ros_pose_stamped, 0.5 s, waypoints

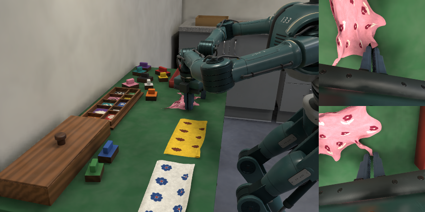R 394 -53 12, 0 0 -100, 1 -100 0, 9. L 434 83 14, -3 -7 -100, -93 37 0, 6. Base. Camera 275 1178 490, 23 -89 -40, -97 -25 0
right_pose: {position: {x: 0.3935, y: -0.0527, z: 0.0122}, orientation: {x: -1.000, y: -0.007, z: -0.002, w: 0.002}}
right_gripper: {position: 0.0087}
left_pose: {position: {x: 0.4344, y: 0.0834, z: 0.0137}, orientation: {x: 0.562, y: -0.826, z: 0.021, w: 0.035}}
left_gripper: {position: 0.0057}
base: {forward: 0.0000, left: 0.0000, turn_left: 0.000}

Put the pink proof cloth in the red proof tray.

right_pose: {position: {x: 0.3944, y: -0.0525, z: 0.0123}, orientation: {x: -1.000, y: -0.006, z: -0.002, w: 0.003}}
right_gripper: {position: 0.0046}
left_pose: {position: {x: 0.4345, y: 0.0833, z: 0.0127}, orientation: {x: 0.562, y: -0.826, z: 0.020, w: 0.035}}
left_gripper: {position: 0.0078}
